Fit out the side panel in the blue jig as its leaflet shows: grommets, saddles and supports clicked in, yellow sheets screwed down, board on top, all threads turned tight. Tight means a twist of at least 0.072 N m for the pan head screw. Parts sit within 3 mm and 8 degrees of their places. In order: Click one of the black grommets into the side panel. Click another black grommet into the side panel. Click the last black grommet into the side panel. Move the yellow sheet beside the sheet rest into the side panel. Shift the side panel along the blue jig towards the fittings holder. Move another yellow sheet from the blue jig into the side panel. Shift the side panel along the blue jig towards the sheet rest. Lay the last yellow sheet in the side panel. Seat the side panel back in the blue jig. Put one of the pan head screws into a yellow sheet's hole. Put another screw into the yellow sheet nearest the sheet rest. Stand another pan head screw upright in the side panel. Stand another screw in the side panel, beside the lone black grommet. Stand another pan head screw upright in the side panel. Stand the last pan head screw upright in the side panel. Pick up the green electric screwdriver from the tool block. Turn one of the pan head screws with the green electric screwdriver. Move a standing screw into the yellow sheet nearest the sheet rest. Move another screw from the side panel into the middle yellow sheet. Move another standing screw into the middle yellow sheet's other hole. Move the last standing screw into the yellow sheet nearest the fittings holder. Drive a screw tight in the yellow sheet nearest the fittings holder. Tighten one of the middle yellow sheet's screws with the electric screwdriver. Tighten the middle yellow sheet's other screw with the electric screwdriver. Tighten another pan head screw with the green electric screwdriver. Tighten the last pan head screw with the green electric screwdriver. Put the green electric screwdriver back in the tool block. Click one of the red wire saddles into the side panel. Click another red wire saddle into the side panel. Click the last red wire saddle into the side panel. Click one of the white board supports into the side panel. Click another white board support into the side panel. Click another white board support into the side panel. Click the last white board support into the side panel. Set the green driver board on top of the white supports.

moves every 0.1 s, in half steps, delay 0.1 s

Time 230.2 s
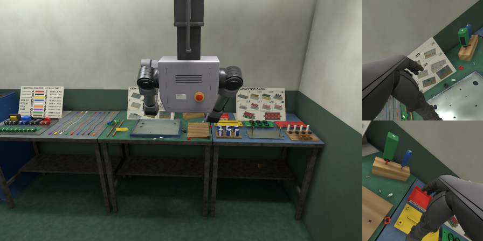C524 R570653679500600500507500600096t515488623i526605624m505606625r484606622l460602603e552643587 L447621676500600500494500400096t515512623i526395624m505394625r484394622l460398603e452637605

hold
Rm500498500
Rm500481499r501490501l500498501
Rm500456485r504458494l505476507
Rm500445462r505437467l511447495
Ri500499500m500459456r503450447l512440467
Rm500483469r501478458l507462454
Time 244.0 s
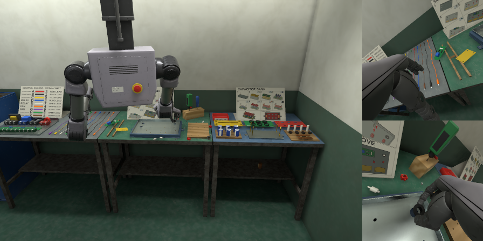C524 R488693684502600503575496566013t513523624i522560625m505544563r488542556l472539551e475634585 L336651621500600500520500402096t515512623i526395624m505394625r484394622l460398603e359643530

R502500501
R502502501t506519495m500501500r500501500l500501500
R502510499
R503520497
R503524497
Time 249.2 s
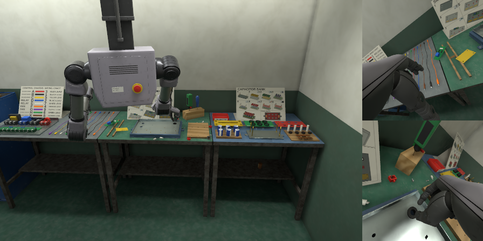C524 R488692683504600503591495542004t515533624i522560625m505543574r489540566l473538559e472630591 L336651621500600500520500402096t515512623i526395624m505394625r484394622l460398603e359643530

R500512500t500506498i499494498m500500499r500500499l500500499
R500512500t499500500i500500501m500500501r500501500l500501500
R500514500t500503499i500498499m500500501
R500518500t501507498i500494498m500500498r500500498l500500499
R501518498t500498501i500501501m500501500r500500501l500499500
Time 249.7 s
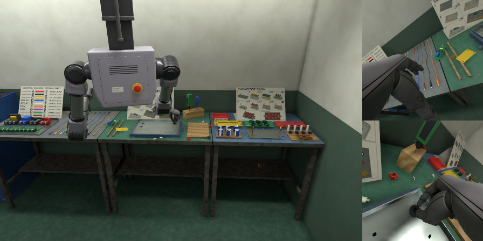C524 R488695683504600503591495542000t515536624i521557625m505543574r489540566l473538559e472629592 L336651621500600500520500402096t515512623i526395624m505394625r484394622l460398603e359643530

R499516496m500500501r500500501
R500516494l500500501
R500524492t500493502i501506501
R499530487498500501500t500492502
R500534485t501492502i501507501
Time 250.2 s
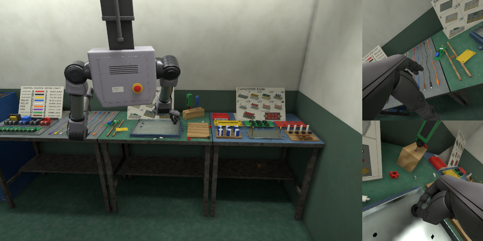C524 R489697683504600504591494542000t515539623i521555625m505543575r489540566l473537559e472629592 L336651621500600500520500402096t515512623i526395624m505394625r484394622l460398603e359643530

Rt501490503i500507502
R500534484t501493502i500505501
Rt502501500i500497499m500500498r500500498l500500499
Rt502508498i499491497m500500497r500500497l500500497
Rt503511496i499487495m500500497
Rm500500497r500500497l500500497
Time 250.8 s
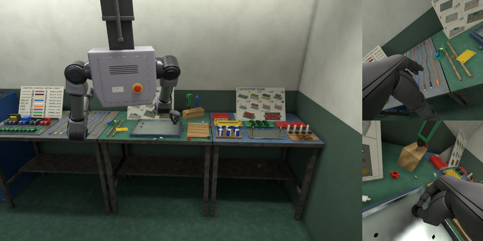C524 R488698684503600504591495542000t514541622i521553623m505543572r489540564l473538558e472629592 L336651622500600500520500402096t515512623i526395624m505394625r484394622l460398603e359643530

Rt502507498i499493497m500500497r500500497l500500498
Rm500500497l500500498
R497524481r500500498l500500498
R498506483t502504499i500499500m500499500r500501500l500501500
R497484487t501495502i500507503m500500504r500500503l500500503
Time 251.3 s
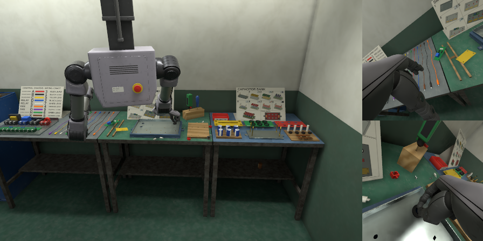C524 R489698684504600505591495542000t514543621i521550621m505543568r489540560l473538554e472629592 L336651622500600500520500402096t515512623i526395624m505394625r484394622l460398603e359643530

R499464496t501489503i501510503m500500506r500499505l500500505
R498452506t501489503i501509503r500499505
R498470506
R500492500l500500501
hold
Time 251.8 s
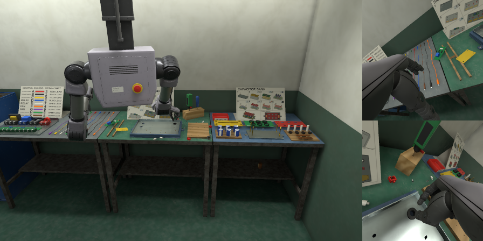C524 R488690683504600503591495542005t515532625i522561626m505543574r489540566l473538559e472630590 L336651621500600500520500402096t515512623i526395624m505394625r484394622l460398603e359643530

hold
R499500502
hold
R500490500
R500470500
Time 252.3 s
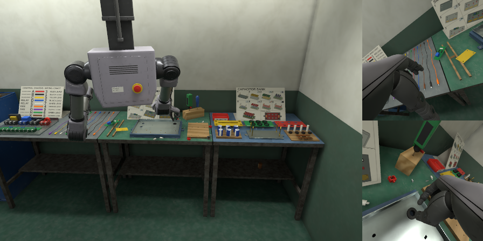C524 R488690683504600503591495542006t515531625i522561626m505543574r489540566l473538560e472630591 L336651621500600500520500402096t515512623i526395624m505394625r484394622l460398603e359643530

R500470500
R500484500
hold
hold
B501500501
B507503510
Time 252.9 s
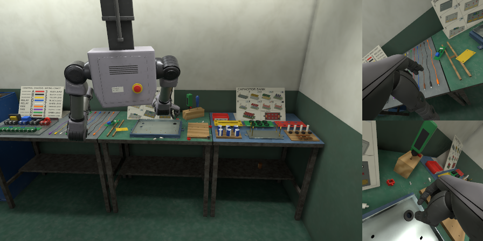C524 R488685683504600503591495542006t515531625i522561626m505543574r489540566l473538560e472631590 L336651621500600500520500402096t515512623i526395624m505394625r484394622l460398603e359643530

B518510527
B528517544
B536521556
B538522559
B535521555
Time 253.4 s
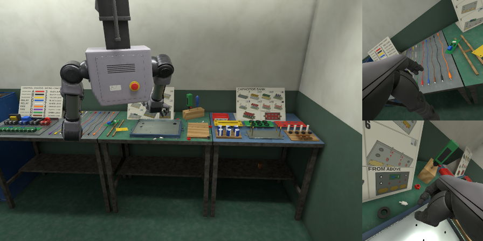C524 R459685698503600504585495553006t515531625i522561626m505543574r489540566l473538560e454631603 L316651618500600500532500405096t515512623i526395624m505394625r484394622l460398603e350643530

B528516544
B518510528
hold
hold
hold
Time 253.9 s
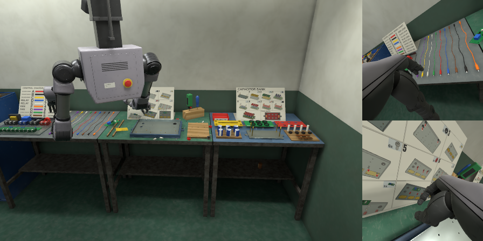C524 R424685711503600504577495564006t515531625i522561626m505543574r489540566l473538560e433630617 L293650612500600500544500410096t515512623i526395624m505394625r484394622l460398603e339643529

hold
hold
hold
hold
hold
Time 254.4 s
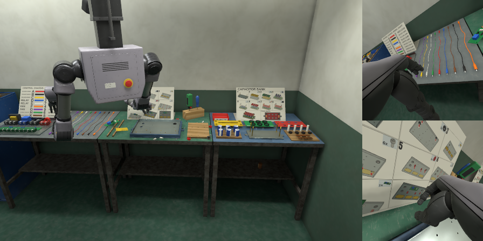C524 R426685710503600504577495564006t515531625i522561626m505543574r489540566l473538560e434631616 L295651612500600500544500410096t515512623i526395624m505394625r484394622l460398603e340643529

R506500500500484500500t500501500
R515502500500468500500t499497500i500503500
R519504499500462500500t500494500i501507500
R516502500500462500500t500490500i501510500
R515502500500462500500t500489500i501510500
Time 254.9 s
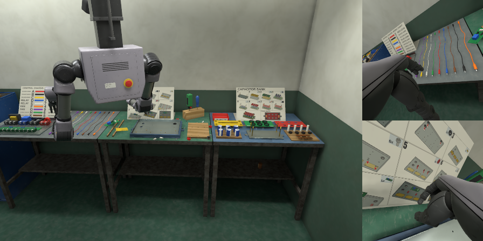C524 R429686710502600504563495577010t515529625i522564626m505543574r489540566l473538560e438634612 L295651612500600500544500410096t515512623i526395624m505394625r484394622l460398603e340643529

R517502498500462500500
R517502498500464500500
R516502500502464501500
R516502500502462501500
R517504498499462502500
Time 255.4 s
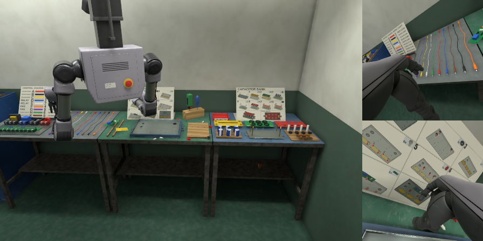C524 R433686710501600505532495595026t515518625i523574626m505543574r489540566l473538560e448639606 L295651612500600500544500410096t515512623i526395624m505394625r484394622l460398603e340643529

R517504498499462502500
R516502500500464500500
R516502500500464500500
R516502500500462500500
R516502500500462500500
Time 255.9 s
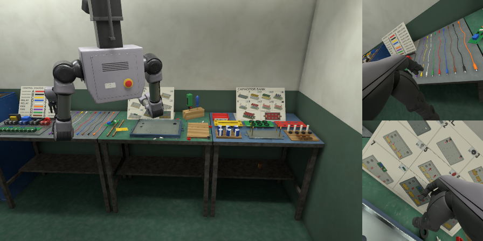C524 R437687710499600505496495600026t515518625i523574626m505543574r489540566l473538560e460640605 L295651612500600500544500410096t515512623i526395624m505394625r484394622l460398603e340643529

R517502498499462502500
R516502500499464502500
R516502500500462500500
R516502500500462500500
R517502498498462499500
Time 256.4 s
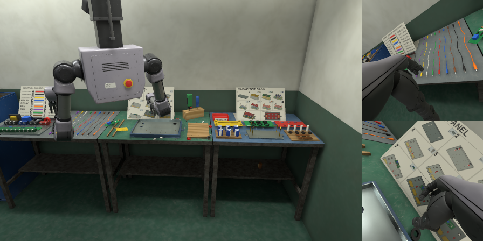C524 R441688710498600504461495592026t515518625i523574626m505543574r489540566l473538560e472639607 L295651612500600500544500410096t515512623i526395624m505394625r484394622l460398603e340643529

R517502498498464499500
R518502501499464502500
R518502501499464502500
R516502500500462500500
R515502500500462500500
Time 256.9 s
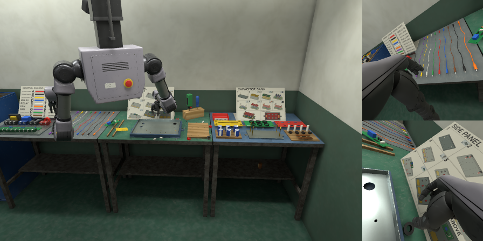C524 R446688710496600503434495575026t515518625i523574626m505543574r489540566l473538560e481634613 L295651612500600500544500410096t515512623i526395624m505394625r484394622l460398603e340643529

R516502500500462500500
R518502501500462500500
R516502500498462499500
R515502500498464499500
R514504502499464502500
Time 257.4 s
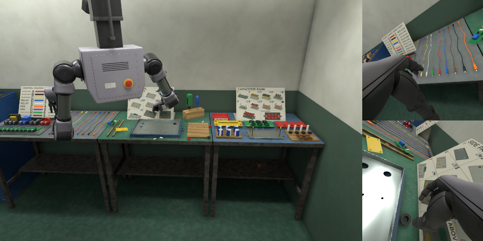C524 R451689710496600502410496543026t515518625i523574626m505543574r489540566l473538560e484628622 L295651612500600500544500410096t515512623i526395624m505394625r484394622l460398603e340643529

R512516501500472500500
R508526500498484499500
R503520497498492499500
hold
hold
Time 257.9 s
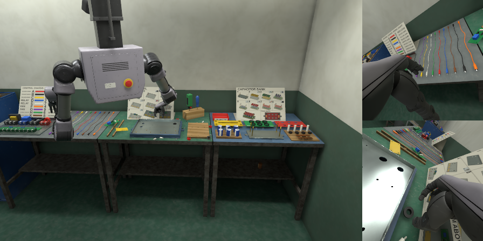C524 R453693709495600500403495522026t515518625i523574626m505543574r489540566l473538560e480623630 L295651612500600500544500410096t515512623i526395624m505394625r484394622l460398603e340643529

hold
R497516495
R496532491
R496536491
R500532494
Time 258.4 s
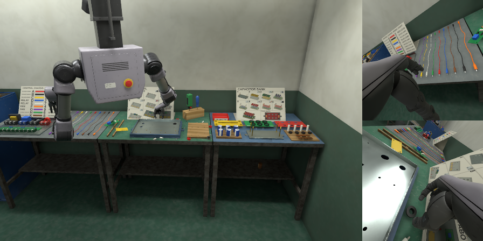C524 R453697708495600500403496522026t515518625i523574626m505543574r489540566l473538560e479624630 L295651612500600500544500410096t515512623i526395624m505394625r484394622l460398603e340643529

R501530498
R500526500
R498516499
hold
Rt499506500i499496500
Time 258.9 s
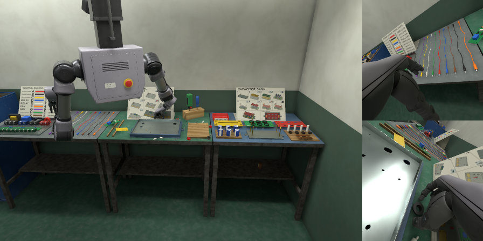C524 R453704708495600500403496522026t516518625i523574626m505543574r489540566l473538560e475622633 L295651612500600500544500410096t515512623i526395624m505394625r484394622l460398603e340643529

R501504498t499507500i499495500
Ri499495500
R499504498502500501500t499506500i499495500
Rt499507499i499495500
Rt499507499i499494500
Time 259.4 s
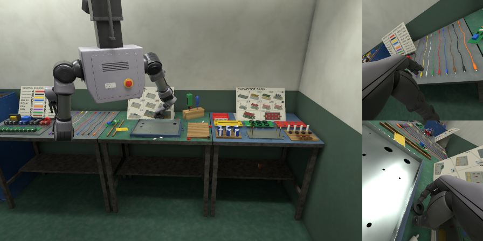C524 R453704708497600500403497522020t516520625i522568626m505543574r489540566l473538560e475622633 L295651612500600500544500410096t515512623i526395624m505394625r484394622l460398603e340643529

R496504499t499508499i499494500
Ri499494500
Rt500503499i500498499
Rt500510498i499493497m500500499r500500499l500500499
Rt501517496i499487495m500500497r500500497l500500497
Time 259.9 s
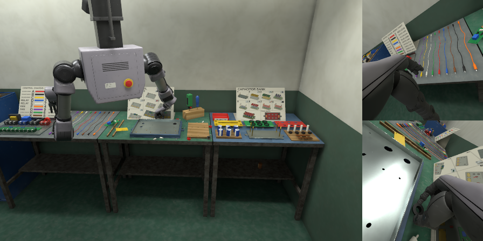C524 R453704708497600501403497522015t515522625i522562626m505543574r489540566l473538560e475623632 L295651612500600500544500410096t515512623i526395624m505394625r484394622l460398603e340643529

Rt501521495i499484494
Rm500500497r500500497
Rm500500497r500500497l500500498
Rt503519495m500500497r500500497l500500498
Rm500500497r500500497l500500498
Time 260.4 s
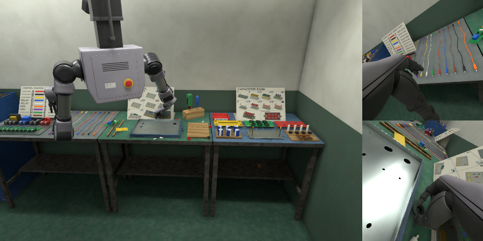C524 R453704708497600501403497522013t514524624i522560625m505543570r489540562l473538556e475623632 L295651612500600500544500410096t515512623i526395624m505394625r484394622l460398603e340643529

Rm500500497r500501497l500500498
R498498499
R498490499m500500497r500501498l500501498
R502476501
R504460501m500501497r500501498l500501498
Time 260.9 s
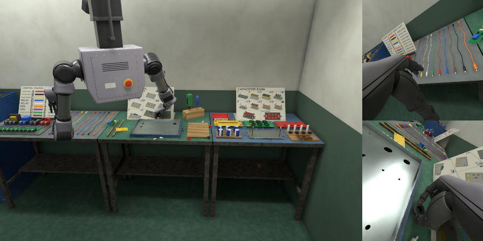C524 R453703708496600501403496522013t514524624i522561625m505543566r488541558l473538553e475623632 L295651612500600500544500410096t515512623i526395624m505394625r484394622l460398603e340643529

R500462500
R498482499
Rt504519495m500501499r500501499l500501499
hold
hold
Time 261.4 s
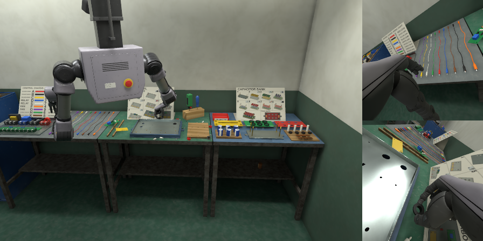C524 R453696708496600501403496522013t514524624i522561625m505545563r488542556l472539551e479625629 L295651612500600500544500410096t515512623i526395624m505394625r484394622l460398603e340643529

R480470489500512500500
R459442475498524499500
R448446464498530499500
R443460466500532500500
R440470468500532500500
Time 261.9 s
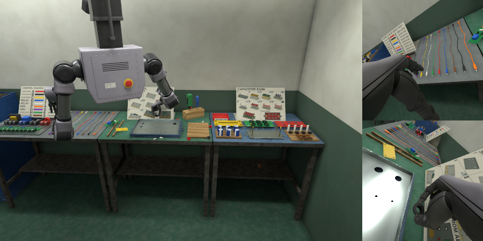C524 R447688704497600501406497533013t514525624i522561625m505545562r488543555l472540551e484631618 L295651612500600500544500410096t515512623i526395624m505394625r484394622l460398603e340643529

R443480466499532502500
R445492467499532502500
R445504467500532500500t505519495
R443520466500532500500
R447534467500528500500
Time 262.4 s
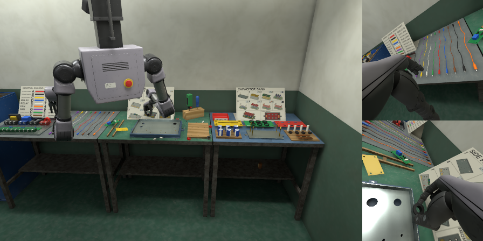C524 R430683694497600501423497563014t514525624i522561625m505545562r488543555l472540551e475640603 L295651612500600500544500410096t515512623i526395624m505394625r484394622l460398603e340643529

R461544475501520498500
R478546488501512498500
R493530496
hold
hold
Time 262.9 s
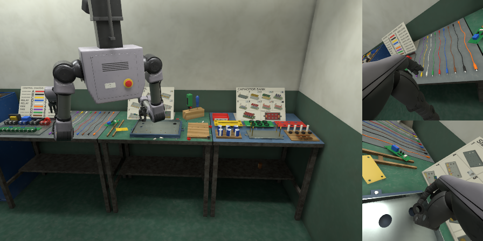C524 R421693689497600502434497575014t516524624i522561625m505545562r488543555l472540551e462643594 L295651612500600500544500410096t515512623i526395624m505394625r484394622l460398603e340643529

hold
R500510500
R501522502
R501524502
R502520501t502514497i499488496
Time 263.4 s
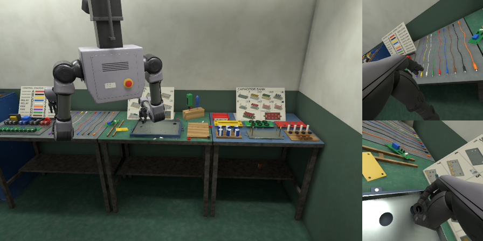C524 R421696689497600502434497575014t516524624i522561625m505545562r488543555l472540551e462643594 L295651612500600500544500410096t515512623i526395624m505394625r484394622l460398603e340643529

R500510500t501505499i500496499
Rt500499500i500501500
R500502500
Rt500499500
Rt500499500i500500499
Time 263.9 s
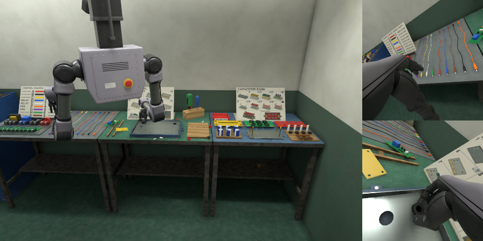C524 R421698690497600502434497575016t515523624i522563626m505545562r488543555l472540551e462643594 L295651612500600500544500410096t515512623i526395624m505394625r484394622l460398603e340643529

Rt500496500i500502500
Rt500493500i501508500m500499503r500499503l500499502
Rt500492500i501509500m500498507r500499505l501498505
Ri501506500m500498508r500499506l501498505
Rm500499507r500499506l500499505
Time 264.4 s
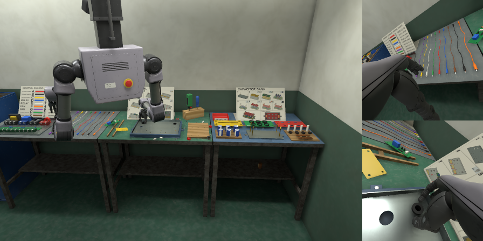C524 R421698690498600502434497575025t515518624i523571625m505543567r488542559l473538554e462643594 L295651612500600500544500410096t515512623i526395624m505394625r484394622l460398603e340643529

Rm500500505r500499505l500500504
Rr500499504l500500503
Rt499498501
Rt499499501l500500501
R501500498t500501500i500499500m500500501
R501490498502502501500t500505500i500495500
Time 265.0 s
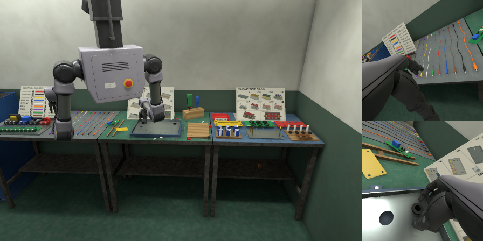C524 R421698690498600502434497575026t515516625i523572625m505543574r489540566l473538559e462643594 L295651612500600500544500410096t515512623i526395624m505394625r484394622l460398603e340643529

R500482500502504501500t500509500i499492500
R498484499500508500500t500511500i499490500
R498490499500514500500t500511500i500495500
R498494499501516502500t500510500i500495500
R499498498501516502500t500504500i500496500
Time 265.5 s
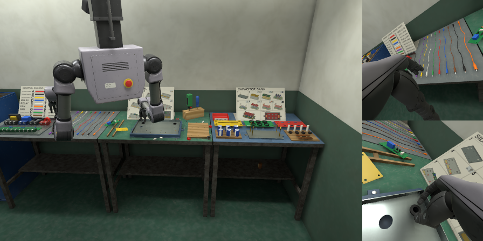C524 R421695689497600503441496580008t515529625i522562626m505543574r489540566l473538559e461644592 L295651612500600500544500410096t515512623i526395624m505394625r484394622l460398603e340643529

R499500498500516500500i500498500
R498500499500516500500t500505498i499494498m500500499
R498500499502518501500t500501500i500499500m500501500
R499502498502516501500t500503499i500497499
R499510498500510500500t501508498i500492497m500500498r500500498l500500498
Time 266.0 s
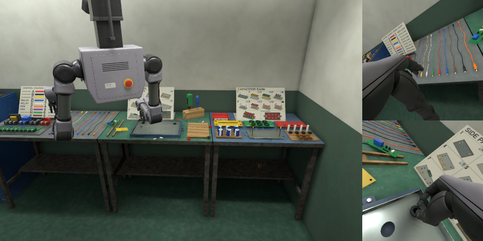C524 R421694689497600504454495589001t515535624i521557625m505544574r489540566l473538559e458644589 L295651612500600500544500410096t515512623i526395624m505394625r484394622l460398603e340643529

R500516500500506500500t500500501i500501500m500499500r500500501l500500501
R501516498i500504502r500500501l500500501
R502520494t499494502m500500501r500500501l500500501
R504528491498500499500t499493502
R505536489
